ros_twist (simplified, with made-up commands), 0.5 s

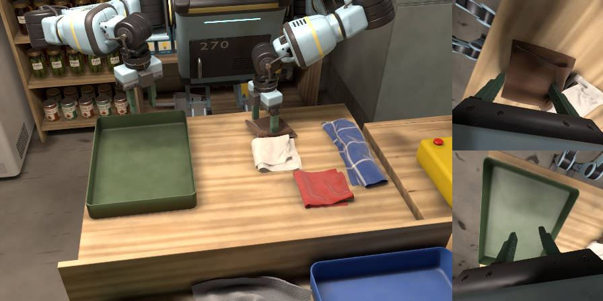R 453 -280 153, 0 -2 -100, -50 87 -1, 45. L 403 58 23, 2 2 -100, 94 34 3, 91. Base. Camera 1527 -199 832, -78 10 -62, 14 99 -1

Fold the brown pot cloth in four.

right_twist: {linear: {x: 0.000, y: 0.000, z: 0.000}, angular: {x: 0.00, y: 0.00, z: 0.00}}
right_gripper: {position: 0.045}
left_twist: {linear: {x: 0.015, y: -0.005, z: 0.020}, angular: {x: -0.12, y: 0.33, z: 0.00}}
left_gripper: {position: 0.074}
cmd_vel: {linear: {x: 0.000, y: 0.000}, angular: {z: 0.000}}
